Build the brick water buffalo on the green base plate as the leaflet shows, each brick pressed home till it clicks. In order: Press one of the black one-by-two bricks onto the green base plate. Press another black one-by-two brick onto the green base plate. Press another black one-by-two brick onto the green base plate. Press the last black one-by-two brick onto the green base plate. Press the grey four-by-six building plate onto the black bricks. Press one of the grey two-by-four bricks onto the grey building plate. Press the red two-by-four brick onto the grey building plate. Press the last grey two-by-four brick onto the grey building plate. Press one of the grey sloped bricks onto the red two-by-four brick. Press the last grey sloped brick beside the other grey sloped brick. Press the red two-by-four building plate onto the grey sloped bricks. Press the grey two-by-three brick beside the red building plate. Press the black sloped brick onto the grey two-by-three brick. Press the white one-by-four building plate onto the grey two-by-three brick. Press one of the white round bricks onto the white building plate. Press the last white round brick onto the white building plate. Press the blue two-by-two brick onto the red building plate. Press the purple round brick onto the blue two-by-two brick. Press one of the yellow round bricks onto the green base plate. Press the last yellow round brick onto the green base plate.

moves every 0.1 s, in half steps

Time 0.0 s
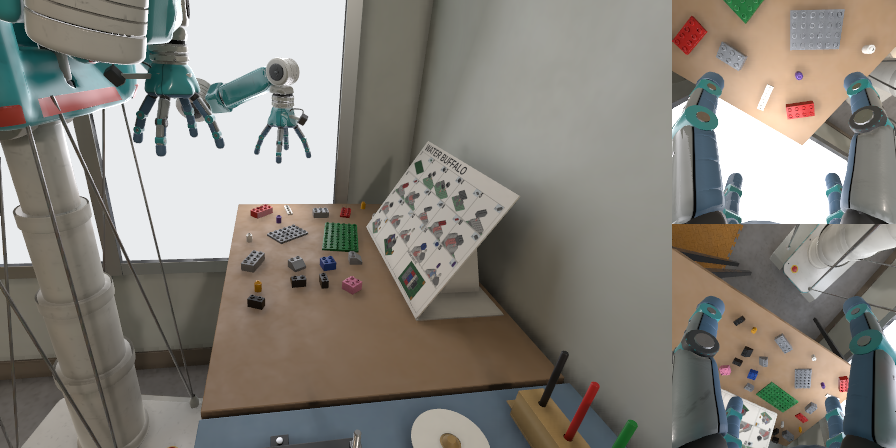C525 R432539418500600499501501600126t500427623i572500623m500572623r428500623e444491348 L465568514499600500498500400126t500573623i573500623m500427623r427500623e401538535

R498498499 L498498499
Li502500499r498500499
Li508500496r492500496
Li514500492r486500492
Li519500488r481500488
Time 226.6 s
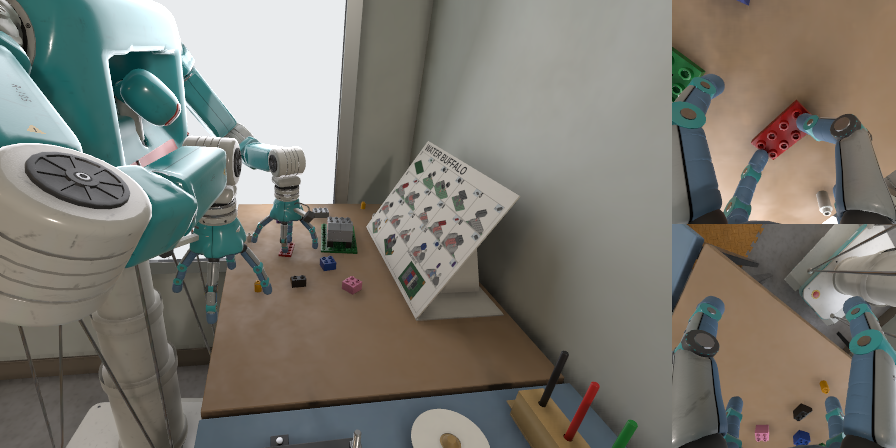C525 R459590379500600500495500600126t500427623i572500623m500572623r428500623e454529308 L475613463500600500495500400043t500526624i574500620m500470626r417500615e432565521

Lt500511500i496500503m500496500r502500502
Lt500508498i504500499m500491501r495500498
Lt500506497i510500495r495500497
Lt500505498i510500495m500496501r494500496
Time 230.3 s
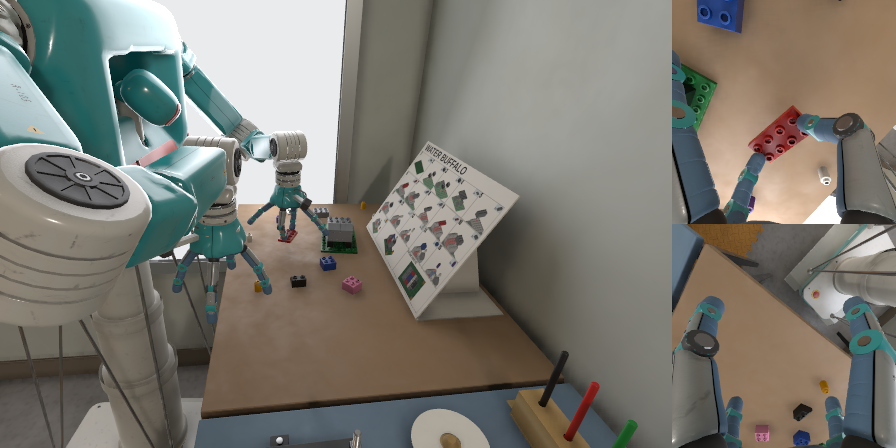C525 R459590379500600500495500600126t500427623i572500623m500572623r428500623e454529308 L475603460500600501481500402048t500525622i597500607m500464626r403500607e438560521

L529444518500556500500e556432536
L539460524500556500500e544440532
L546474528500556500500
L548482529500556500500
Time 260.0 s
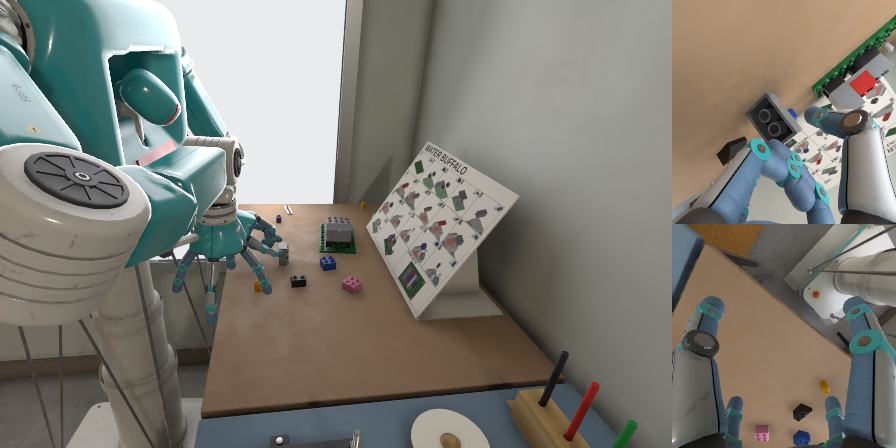C525 R459590379500600500495500600126t500427623i572500623m500572623r428500623e454529308 L471606448582556514484500599053t500534623i483500578m500467623r511500600e425571512

L502492501494500536500
L504492500494500536500
L504492500494500536500
L504492500492500535500e517492503
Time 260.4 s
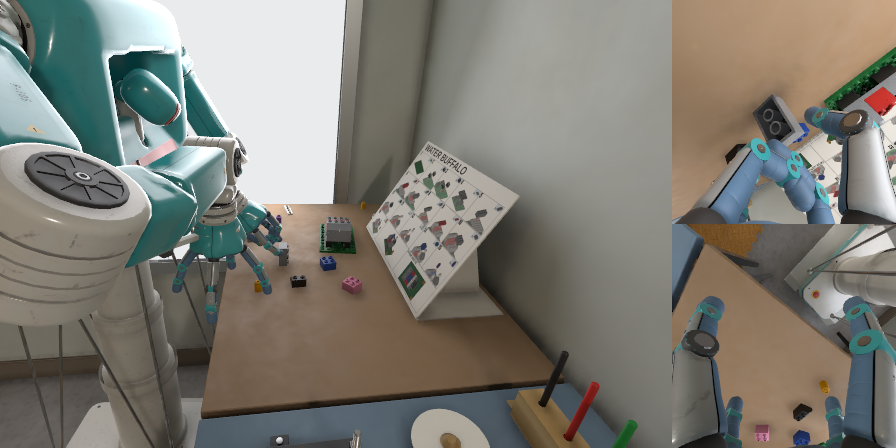C525 R459590379500600500495500600126t500427623i572500623m500572623r428500623e454529308 L471606448566574511483500599053t500534623i483500578m500467623r511500600e427570513

L506492501493500533500
L506494501495500534500
L504494500494500536500
L506496501494502536500
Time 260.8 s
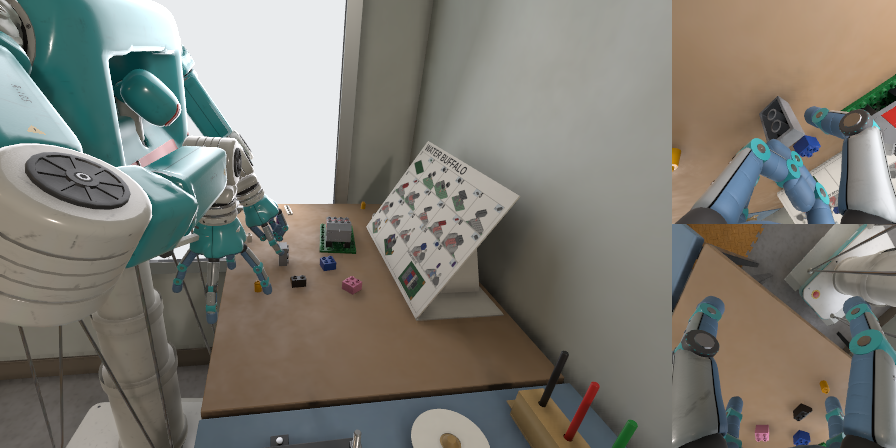C525 R459590379500600500495500600126t500427623i572500623m500572623r428500623e454529308 L472605448541591507483500599053t500534623i483500578m500467623r511500600e430568512

L506496501494502536500
L506498501494500536500
L506500501494500536500
L506502501494500536500
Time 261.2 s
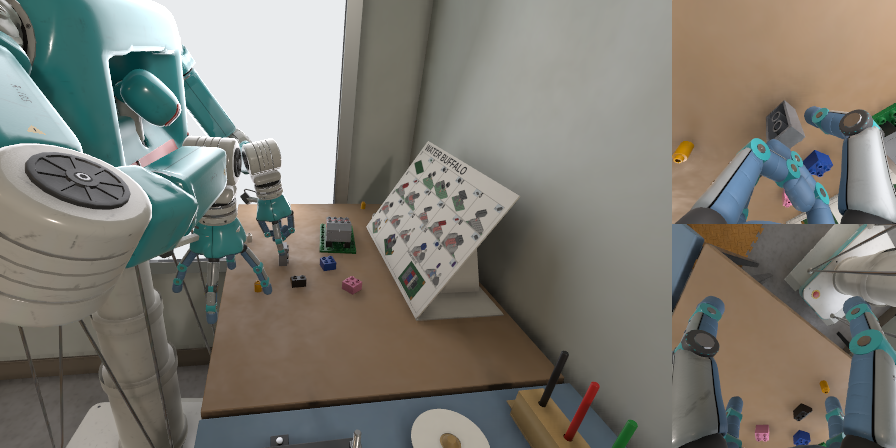C525 R459590379500600500495500600126t500427623i572500623m500572623r428500623e454529308 L473606448515599502484500599053t500534623i483500578m500467623r511500600e434566510

L504500500494500531500
L502500501496500519500
hold
hold
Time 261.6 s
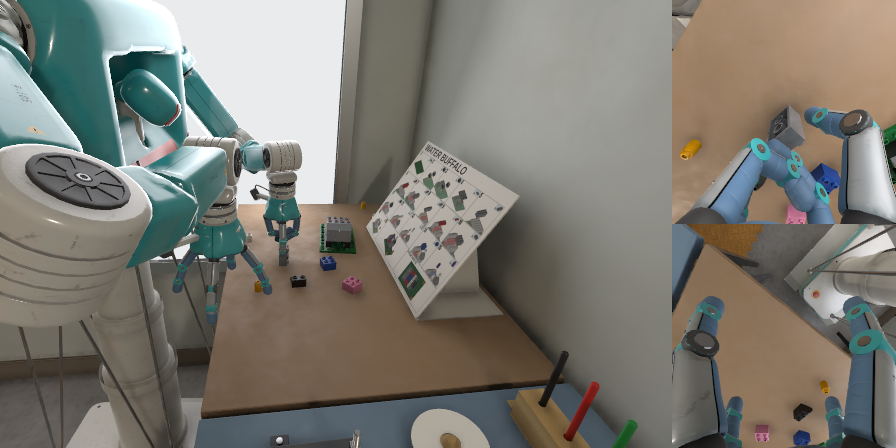C525 R459590379500600500495500600126t500427623i572500623m500572623r428500623e454529308 L474606448500600500484500599053t500534623i483500578m500467623r511500600e436565508

L498496499500500500500
hold
L500498500
L499504497
L497506496
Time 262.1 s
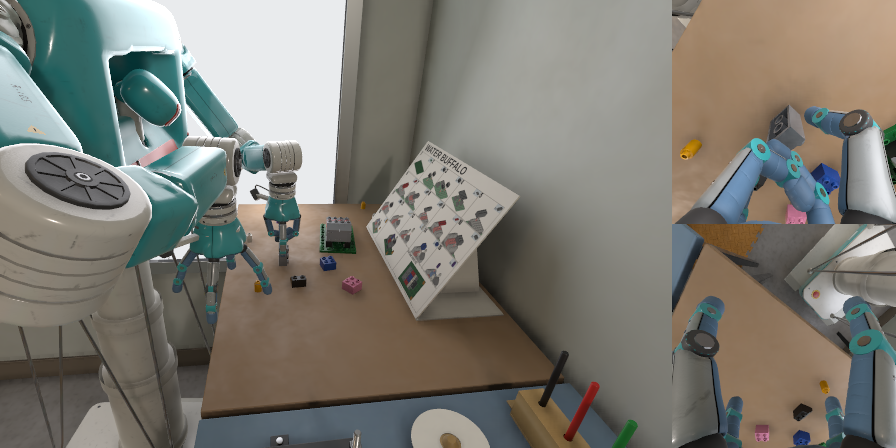C525 R459590379500600500495500600126t500427623i572500623m500572623r428500623e454529308 L474606448500600500484500599053t500534623i483500578m500467623r511500600e436565508

L497504496
hold
hold
hold
Lt500488500m500509501
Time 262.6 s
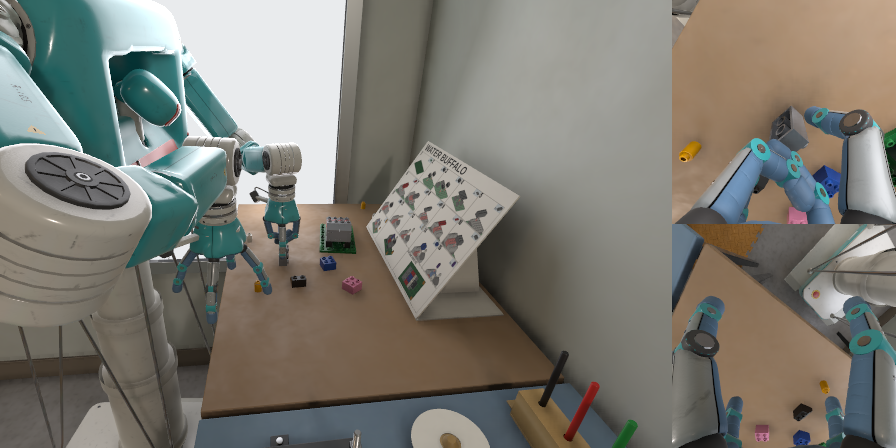C525 R459590379500600500495500600126t500427623i572500623m500572623r428500623e454529308 L474607447500600500484500599053t500534623i483500578m500467623r511500600e436566508

hold
Lm500510501
Lm500511499
hold
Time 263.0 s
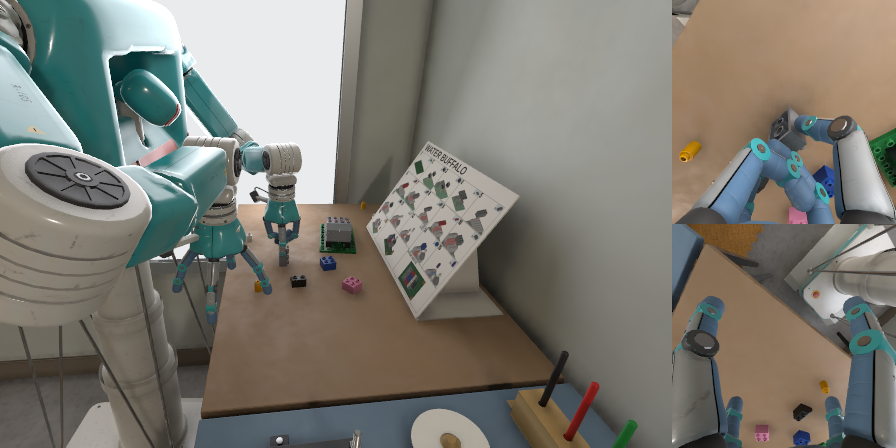C525 R459590379500600500495500600126t500427623i572500623m500572623r428500623e454529308 L474607447500600500484500599033t500522623i483500578m500476625r511500600e436566508

hold
Lt500498499m500508498
Lt500496498m500510497
Lt500494496m500512495
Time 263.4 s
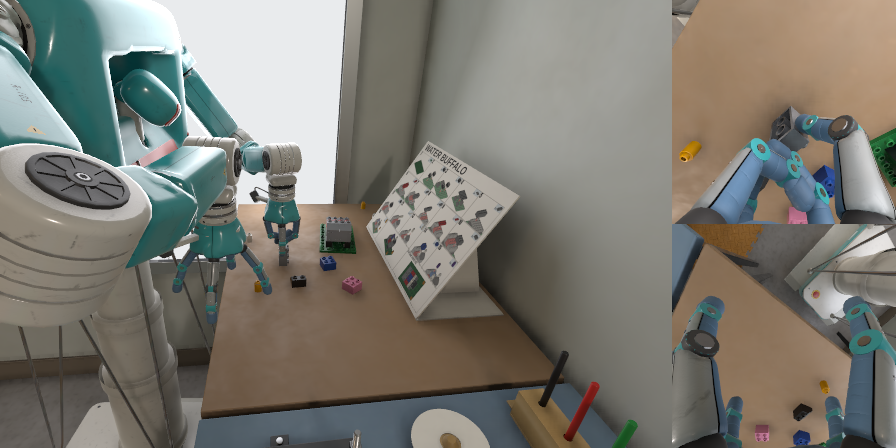C525 R459590379500600500495500600126t500427623i572500623m500572623r428500623e454529308 L474607447500600500484500599028t500523624i483500578m500482624r511500600e436566508

Lt500492495m500513494
Lt500490495m500513493
Lt500487495
L500496500
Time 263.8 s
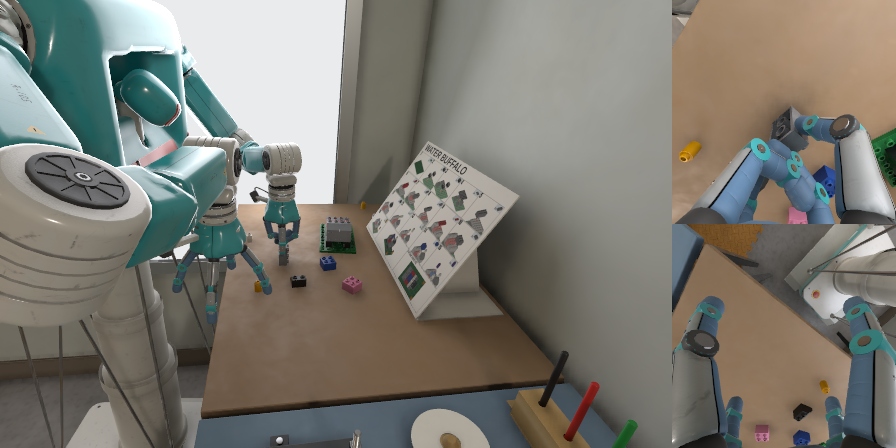C525 R459590379500600500495500600126t500427623i572500623m500572623r428500623e454529308 L474607447500600500484500599027t500522622i483500578m500482624r511500600e436566508

L499490502502502497500
L497484501503502490500
L496484500504502480500
L496486500505500471500
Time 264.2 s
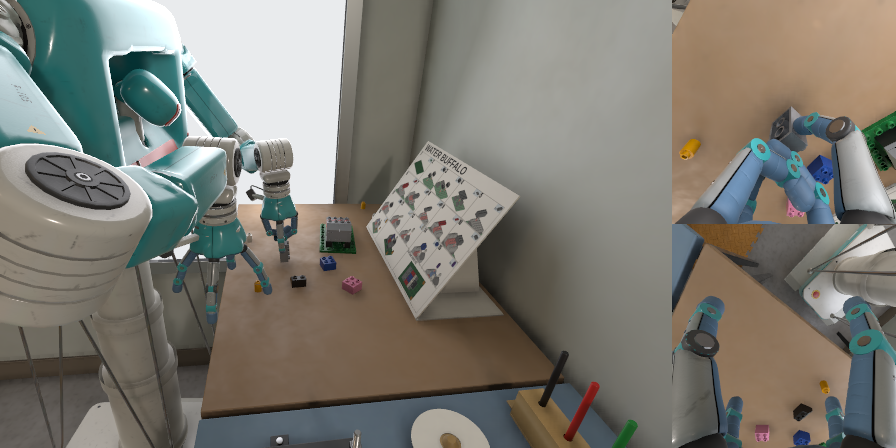C525 R459590379500600500495500600126t500427623i572500623m500572623r428500623e454529308 L474605447508600502485499599027t500520622i483500578m500481624r511500600e435566509

L494492499506500464500
L494496499506500464500
L494498499506500464500
L496500500504500463500
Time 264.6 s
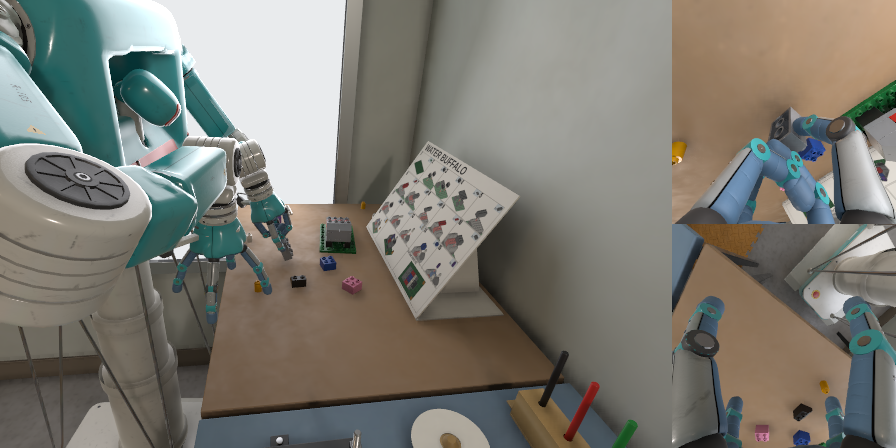C525 R459590379500600500495500600126t500427623i572500623m500572623r428500623e454529308 L473604447537593506485499599027t500520622i483500578m500480624r511500600e433567512

L496504500504500463500
L494506499506500464500
L494506499506500464500
L496508500506498464500
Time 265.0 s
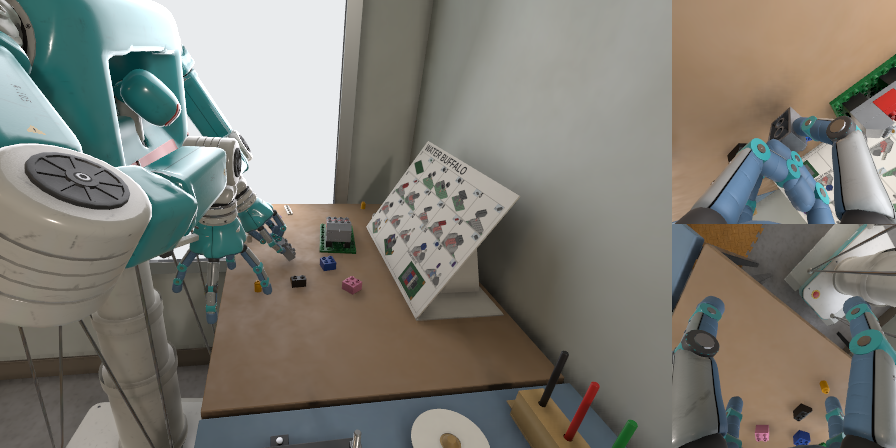C525 R459590379500600500495500600126t500427623i572500623m500572623r428500623e454529308 L473606447561579510485500599027t500520622i483500578m500480624r511500600e429568513

L497510501506498464500
L496512500506500464500
L496514500506500464500
L496512500505500466500
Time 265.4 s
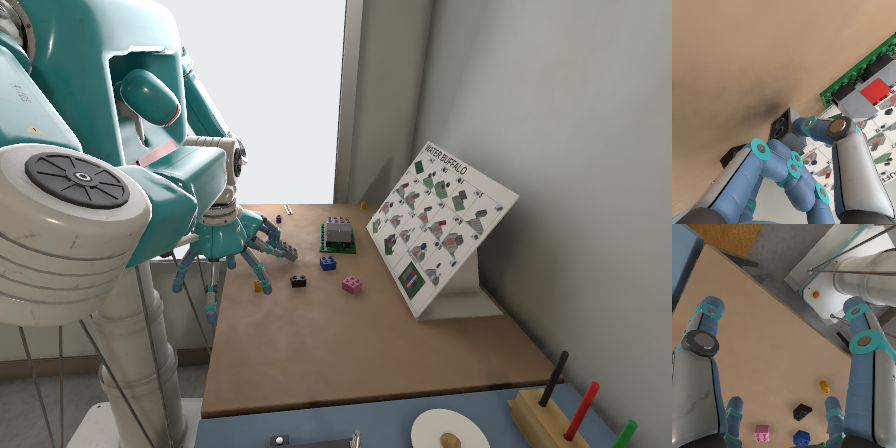C525 R459590379500600500495500600126t500427623i572500623m500572623r428500623e454529308 L473608447578562513484500599027t500520622i483500578m500480624r511500600e426570512

L498506499503500479500
L498500499502500492500
hold
hold
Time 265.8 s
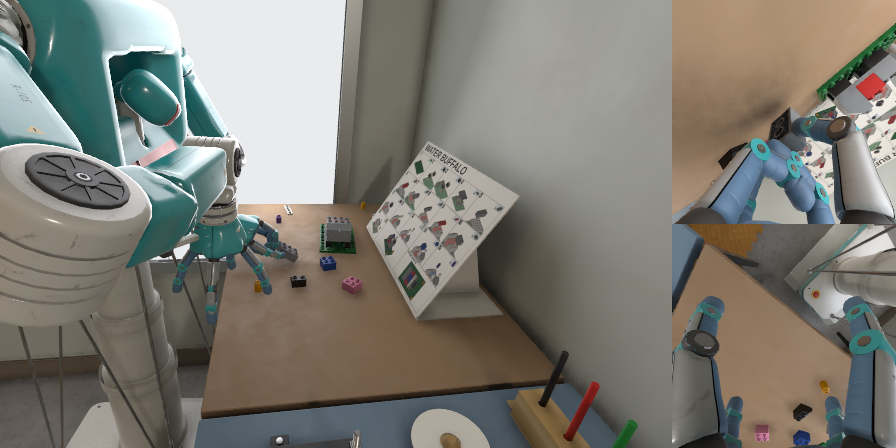C525 R459590379500600500495500600126t500427623i572500623m500572623r428500623e454529308 L473609447583554514484499599027t500520622i483500578m500480624r511500600e425571512

L500504500
L500510500
L500510500
hold
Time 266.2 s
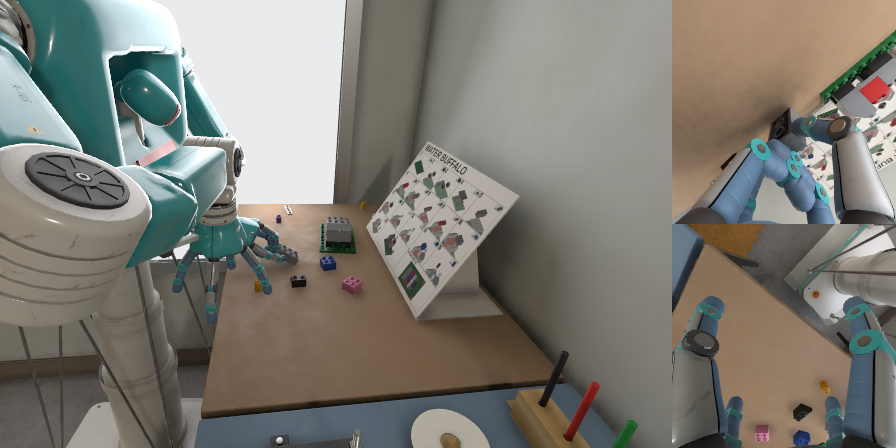C525 R459590379500600500495500600126t500427623i572500623m500572623r428500623e454529308 L473611447583554514484499599027t500520622i483500578m500480624r511500600e425571511

L497500501
L497500501
hold
L500498500
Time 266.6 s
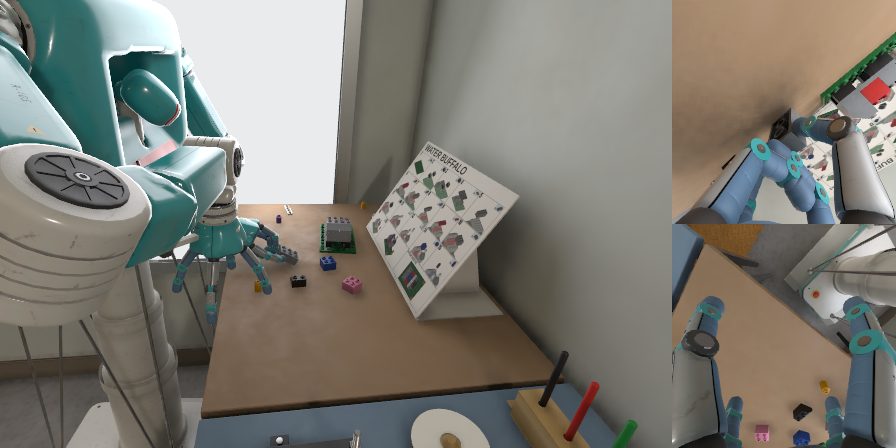C525 R459590379500600500495500600126t500427623i572500623m500572623r428500623e454529308 L473611447583554514484499599027t500520622i483500578m500480624r511500600e424571511

Lt500508500m500490500
Lt500516498m500491499
Lt500514497
Lt500512500m500490500
